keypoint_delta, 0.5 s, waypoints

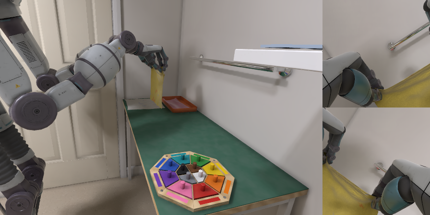R 3 104 990, 45 83 32, 68 -55 47, 0, tips 20 50 153, 27 65 155, 6 62 154. L -55 105 1175, 52 84 19, -78 55 -29, 0, tips 22 -51 154, 33 -64 155, 7 -60 154. Base. Camera 1128, 1 31 95, 100 -3 0

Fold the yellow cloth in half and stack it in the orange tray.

R504498506495503497502499502t505527489i502479491m501493496 L504498505498500502499500502t502472489i495521491m500507496 B500500500
